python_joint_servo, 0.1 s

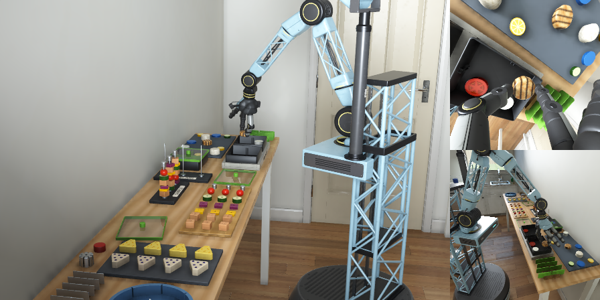R joints -7 19 -2 121 -15 29 47, 649 15 984, 22 -12 -97, 84 -48 25, 41, tips 0 -35 176, 30 126 155, 0 30 192, -30 126 155. Torso joints 477. Base. Camera -1099 2315 1688, 61 -75 -27, -77 -63 0
arm.servo_j([-0.128, 0.326, -0.042, 2.113, -0.260, 0.508, 0.826])
arm.gripper.move(0.041)
arm.move_thumb(0.000, -0.035, 0.176)
arm.move_index(0.030, 0.126, 0.155)
arm.move_middle(0.000, 0.030, 0.192)
arm.move_ring(-0.030, 0.126, 0.155)
torso.move(0.477)
base.move(0.000, 0.000, 0.000)

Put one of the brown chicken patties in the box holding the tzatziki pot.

arm.servo_j([-0.131, 0.341, -0.047, 2.120, -0.265, 0.487, 0.831])
arm.gripper.move(0.027)
arm.move_thumb(0.000, -0.032, 0.176)
arm.move_middle(0.000, 0.025, 0.191)
